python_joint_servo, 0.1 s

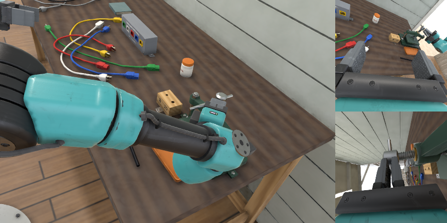R joints 26 49 63 90 59 144, 812 -420 180, 80 60 0, 1 -1 -100, 7. L joints -36 21 143 23 -58 172, 494 42 265, 92 -34 -18, -27 -91 31, 94. Camera 389 -752 614, 46 58 -67, 84 -54 11
right.servo_j([0.445, 0.861, 1.106, 1.563, 1.023, 2.506])
right.gripper.move(0.007)
left.servo_j([-0.623, 0.373, 2.492, 0.399, -1.021, 3.008])
left.gripper.move(0.094)

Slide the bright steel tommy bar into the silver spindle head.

right.servo_j([0.445, 0.864, 1.101, 1.563, 1.021, 2.509])
right.gripper.move(0.000)
